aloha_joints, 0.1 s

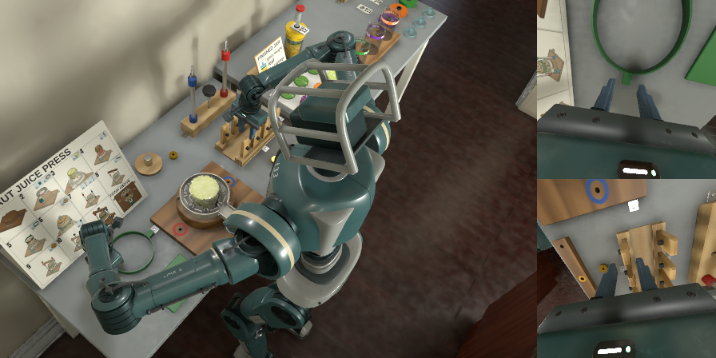R joints 92 52 -106 118 -96 77 -24, 393 -209 148, 0 -2 -100, 100 -1 0, 34. L joints 82 66 -111 95 -97 62 -59, 428 384 49, 1 0 -100, -100 0 -1, 39. Torso joints 451. Base. Camera -175 659 1395, 26 -50 -82, -80 -59 11
[1.431, 1.156, -1.937, 1.664, -1.687, 1.078, -1.025, 0.35, 1.609, 0.916, -1.854, 2.054, -1.679, 1.351, -0.418, 0.31, 0.451, 0.000, 0.000, 0.000]

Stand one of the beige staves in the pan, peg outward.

[1.432, 1.155, -1.937, 1.664, -1.688, 1.078, -1.025, 0.35, 1.602, 0.912, -1.856, 2.053, -1.686, 1.346, -0.413, 0.31, 0.451, 0.000, 0.000, 0.000]
